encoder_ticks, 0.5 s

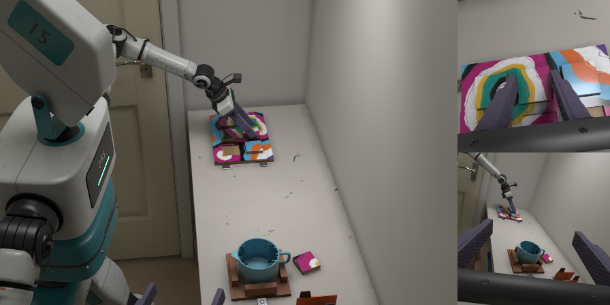R joints -6 57 32 102 -37 87 -74, 372 -305 309, 21 97 -7, 96 -19 21, 128. L joints 53 97 -77 96 -99 30 17, 458 601 42, 58 10 -81, 17 -99 0, 53. Torso joints 336. Base. Camera 514 -994 1192, -6 78 -62, 100 7 -1
1981,2696,2411,3209,1627,3040,1203,128,2645,3155,1172,3146,924,2394,2236,53,336,0,0,2048

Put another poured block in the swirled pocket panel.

1981,2695,2412,3209,1627,3040,1203,128,2639,3146,1167,3137,921,2387,2238,68,336,0,0,2048
